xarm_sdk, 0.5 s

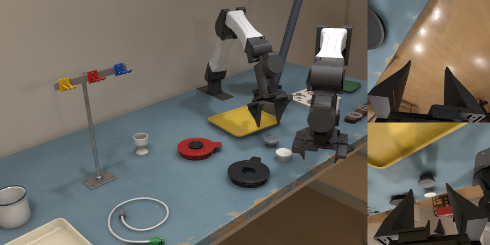R 206 174 868, 16 48 -87, -95 31 0, 72. L 339 489 920, -2 0 -100, -55 83 1, 75. Camera 1161 1078 1489, -50 -75 -43, -82 58 -5
right.set_servo_cartesian([206.5, 173.6, 867.7, -179.8, 30.0, -107.8])
right.set_gripper_position(816)
left.set_servo_cartesian([338.9, 489.1, 919.9, 179.6, -0.9, -146.3])
left.set_gripper_position(850)

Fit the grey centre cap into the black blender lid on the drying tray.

right.set_servo_cartesian([211.1, 172.4, 861.0, -180.0, 31.2, -103.7])
